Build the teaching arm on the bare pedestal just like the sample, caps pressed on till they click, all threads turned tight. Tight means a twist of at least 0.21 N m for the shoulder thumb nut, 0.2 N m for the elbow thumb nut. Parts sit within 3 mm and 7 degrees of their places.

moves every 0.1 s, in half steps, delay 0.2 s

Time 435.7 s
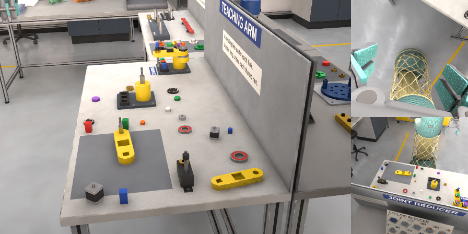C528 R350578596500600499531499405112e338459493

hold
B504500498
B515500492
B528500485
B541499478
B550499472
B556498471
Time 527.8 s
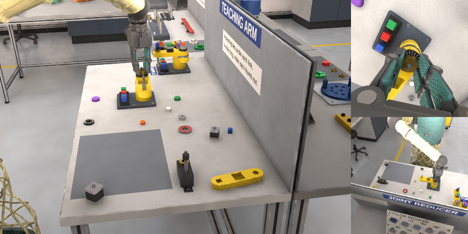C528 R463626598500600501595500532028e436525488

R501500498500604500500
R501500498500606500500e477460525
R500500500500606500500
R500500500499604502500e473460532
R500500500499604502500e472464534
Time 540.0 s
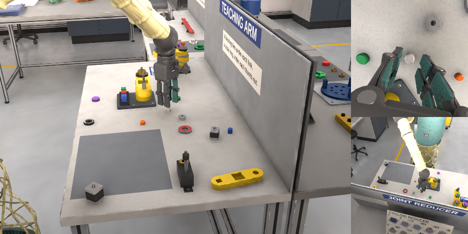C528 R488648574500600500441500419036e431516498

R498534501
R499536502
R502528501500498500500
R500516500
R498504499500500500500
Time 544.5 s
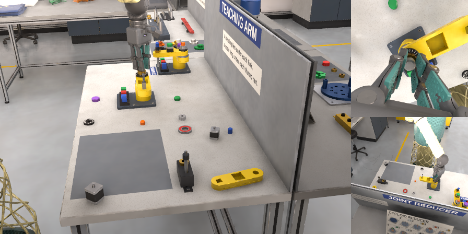C528 R463623598500600499442500419018e415497512

hold
hold
hold
R498500499
hold
hold
hold
R500500500
hold
hold
hold
R500500500500500500510
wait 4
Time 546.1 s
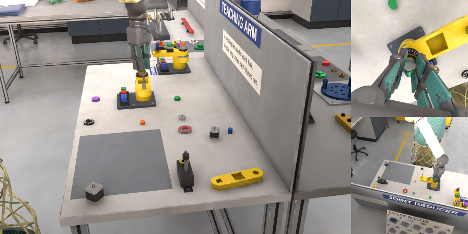C528 R463623598500600499442499419018e415497512

hold
hold
hold
R498484501
R498466499
R497448481
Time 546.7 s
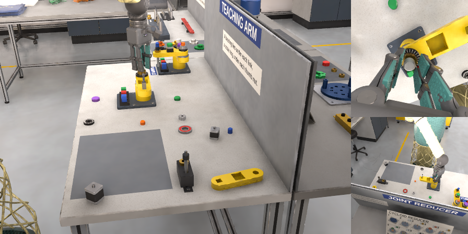C528 R463623598500600499442499419029e415497512

R493442457
R489454418e486454422
R486472384500498500504e489456397
R484490369e485460394
R484502367499498502507e484466400
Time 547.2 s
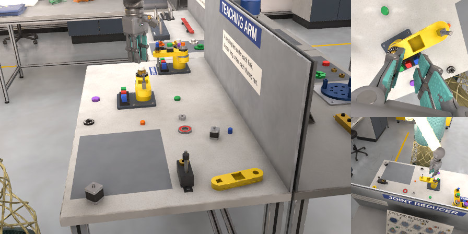C528 R461610581501600500442500419029e410485495

R484512369499496502500e485474403
R484516369499496502510e485480403
R484520367498496499500e483486404
R484522367498496499504e482490408
R484524369e481492410
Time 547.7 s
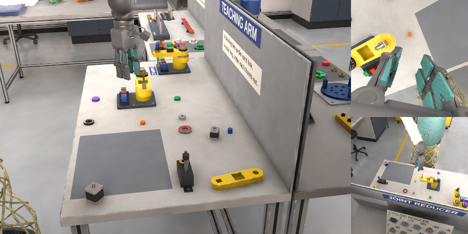C528 R456613544501600500445501417039e406478467

R483526371498498501503e479496409
R483528371498496501500e477502411
R484528369498496499503e474504412
R486528370498496499500e474506412
R485530372e474510414
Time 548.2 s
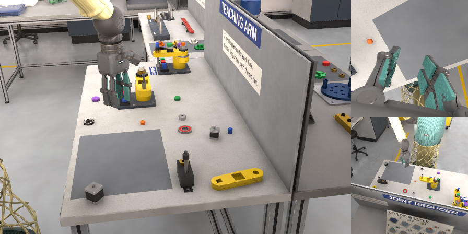C528 R452621508500600500447500415049e399477441

R483534371498498501500e471514415
R485534372e467518416
R485534372498498499500e466520418
R485536372498496499500e466522420
R487538380e469524429
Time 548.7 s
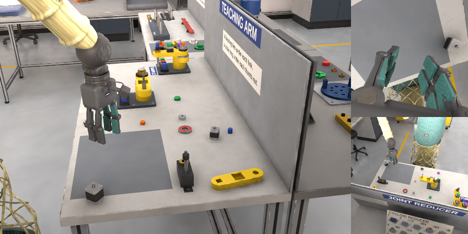C528 R448629476500600501449501414049e392481421

R490540394e473526441
R493534426e485520463
R497526458
R500512484
R501504496
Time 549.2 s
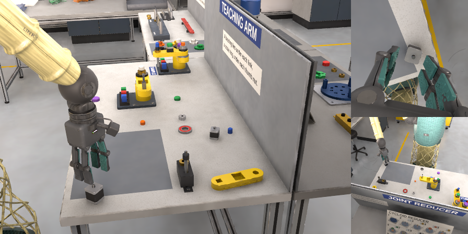C528 R444639450500600501451501413049e384488401

hold
hold
R499512502
R499528504
R499540502499502502500
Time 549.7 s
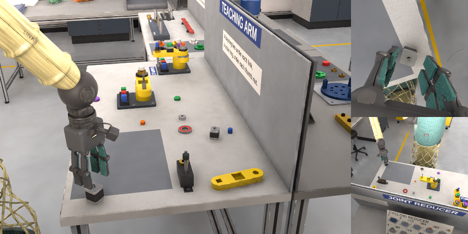C528 R444641448500600500450500413049e386489402

R500544500e534522511
R500538500e527518507
R499524502e519512507
R499510502
hold
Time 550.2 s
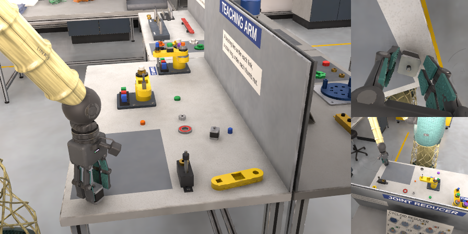C528 R444651448499600500450499414049e394493405

hold
R500498500501500498476
hold
hold
R498500501
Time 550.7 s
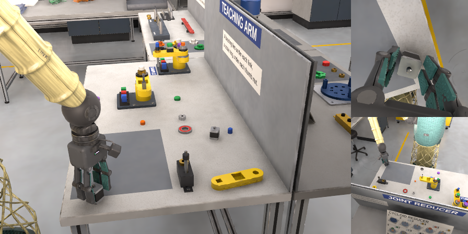C528 R444651448500600500450500414049e394493405

hold
hold
hold
hold
R499498502
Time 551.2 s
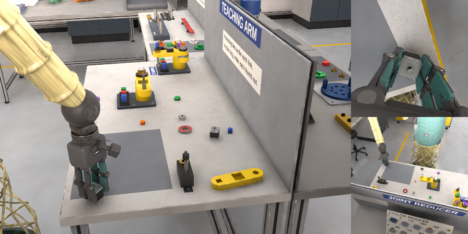C528 R444651448500600500450500414034e394493406

R501490502
R501478511
R505460543500498500500e494482513
R512446578499494502500e504476532
R517438604499490502500e511472551
R517438619500486500500e514474554
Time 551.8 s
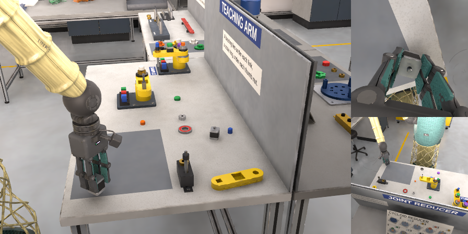C528 R445645454500600500451500413034e393491407

R516438623501482498500e516478554
R517440621502480501500e518484555
R521442622502480501500e522488556
R522444626502478501500e524492556
R520446626502478501500e525494561
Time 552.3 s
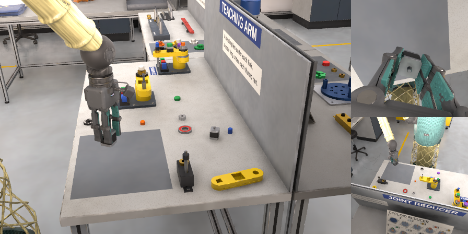C528 R450629486500600499465499406034e397484423

R518448625502478499500e524496563
R520450626502476499500e528500566
R522452626500476500500e529504568
R521456628500476500500e530508572
R521460630502478501500e528510578
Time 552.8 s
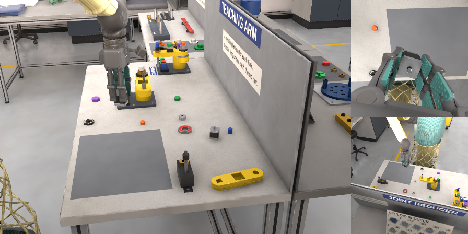C528 R456615521500600499486499401034e404482441

R521464630502478499500e529512583
R521472630502480499500e530518587
R520486632502482499500e532526594
R521502630501482498500e533536598
R518530615500486500500e534544594
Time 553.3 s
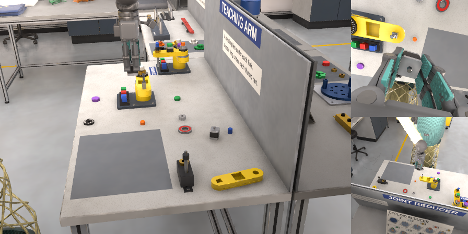C528 R461605557499600499506499400034e412485464

R514554593502490501500e533548584
R511568557e527544559
R506568524e521536537
R502546507e514522516
R502520499e507510504
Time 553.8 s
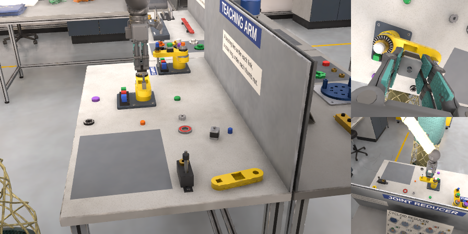C528 R465619582499600499516499401034e422498489

R501506498e502502501
hold
hold
hold
R499500498
R499506498501500498500
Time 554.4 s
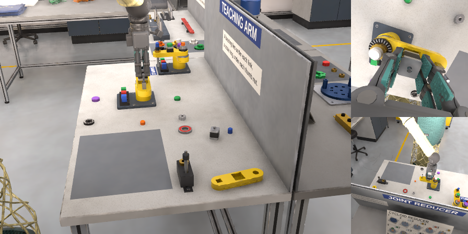C528 R465622582499600500516500401034e423500490

R501510498
R500510500
R498510499
R498510499
R498510499
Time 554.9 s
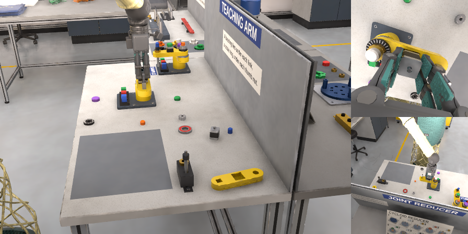C528 R465625582500600500516500401034e423500491

R498510499498500499500
R500510500
R500510500e506512500
R500510500
R498506499
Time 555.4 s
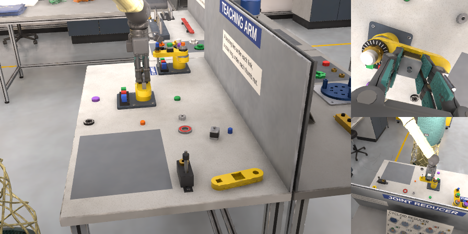C528 R465628582501600499516499401034e424502492

R498502499
hold
hold
R500502500500500500510
R500502500500500500507
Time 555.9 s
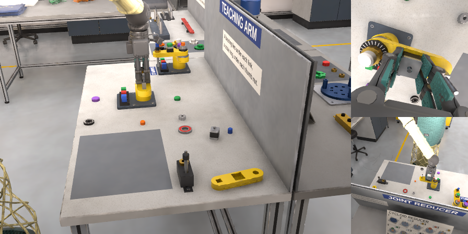C528 R465629582501600499516499401034e424502492

hold
hold
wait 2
R498486499
R498470501
R498450501
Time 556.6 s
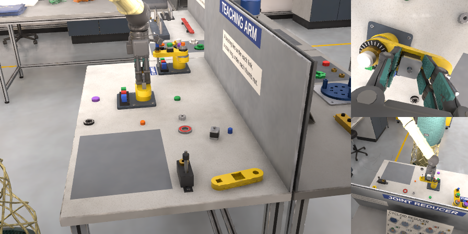C528 R465629582501600499516499401042e424503492

R491442504
R470456511e483474493
R447478519
R420512528
R401538537500500500504e479484546
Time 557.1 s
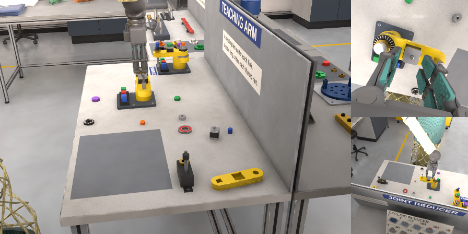C528 R462618583501600499516499401042e420496490

R394554539e483494555
R396562538e482500566
R401568535e482504574
R404572534e481510578
R412572532
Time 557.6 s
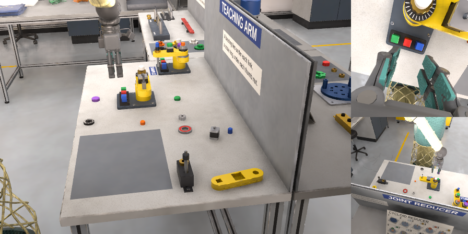C528 R437628592501600499516499401046e414492503

R427568526
R454552516
R478534506
R491516502
hold
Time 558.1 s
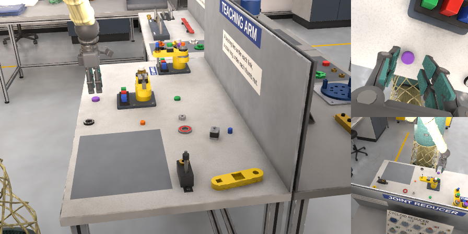C528 R415647600501600499516499401046e409496525

R500500500
hold
hold
hold
R501516498499500502500
R501532498e514524510
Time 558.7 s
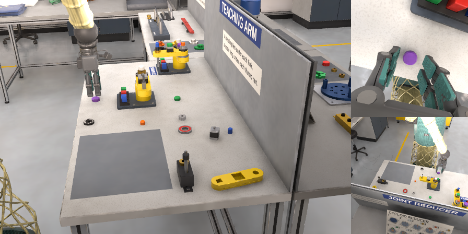C528 R415649600501600499516499401046e409496525

R502536501e511524513
R502528501e505516514
R500514500e502508509
R500504500e499500504
R500500500
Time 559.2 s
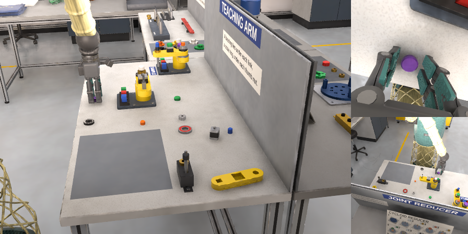C528 R415656599500600499516499401046e411502528

hold
R500498500500500500476
hold
hold
hold
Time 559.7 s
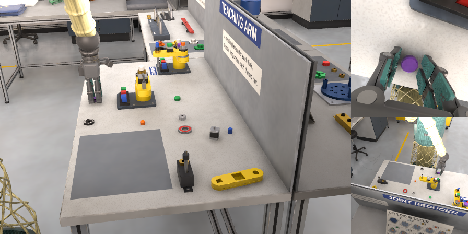C528 R415656599500600499516499401029e411501528

hold
R500490500500500500492
R502478499
R521450491e505478458
R544424485e513470431
R569412473e519472414
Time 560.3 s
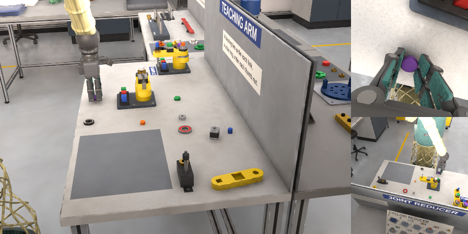C528 R416653599500600499516499401029e411498524

R588414468e522480411
R596422466e521490415
R601426465e519494422
R603432464e519500431
R604438462e516504440
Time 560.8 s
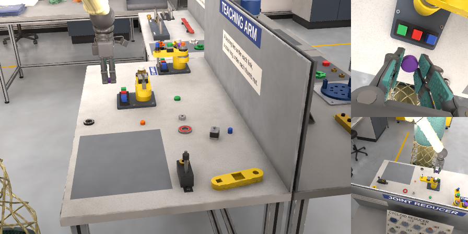C528 R437630591500600500516500401029e416494501

R599454465e517512453
R587472470e517516467
R557496480e514516485
R527514491e511514499
R509514498e505508504
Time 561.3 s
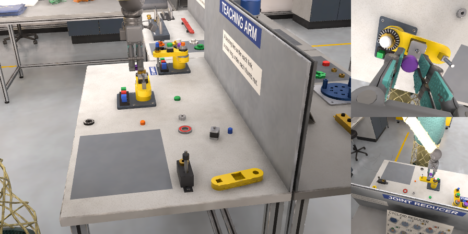C528 R464617582499600499516500401029e421497489

hold
hold
hold
R499504502
R497508503
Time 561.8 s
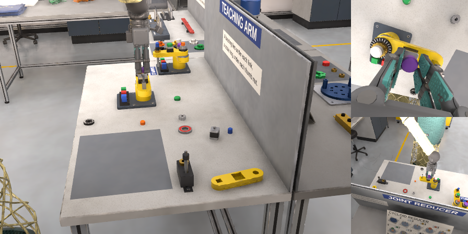C528 R466619581500600499516499401029e422498489

R497510503
R498512501
R500512500
R500512500
R499508502
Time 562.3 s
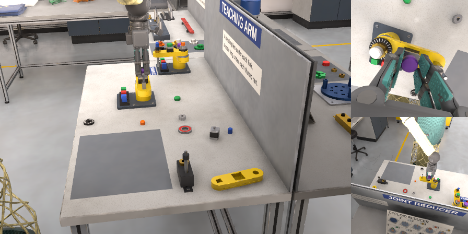C528 R465622582500600499516499401029e423499490

R498504501
hold
hold
hold
hold
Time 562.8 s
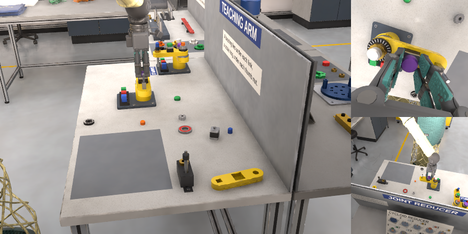C528 R465623582500600499516499401029e423500491

R500506500
R500510500
R500514500
R500518500
R500520500500500500500
R500524500
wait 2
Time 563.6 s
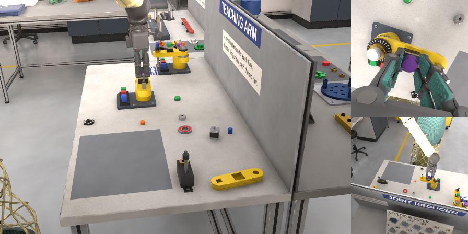C528 R465623582500600500516499401029e423500491

R500516500
R500508500
R500504500e503504497
R500500500e503504497
R500498500e501500498
hold
